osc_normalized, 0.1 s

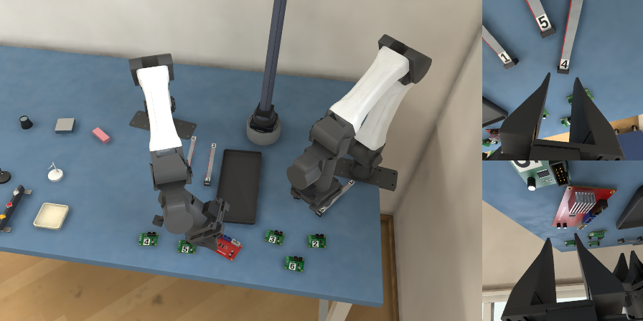R 417 -5 46, -6 67 -74, -99 -14 -4, 30. L 222 219 54, 12 -1 -99, 49 87 5, 31. Camera 929 220 1028, -61 -19 -77, -30 95 0

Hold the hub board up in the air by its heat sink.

[-0.030, -0.034, -0.012, 0.019, 0.010, -0.104, 0.21, 0.014, -0.008, -0.054, -0.022, -0.028, 0.023, 0.18]
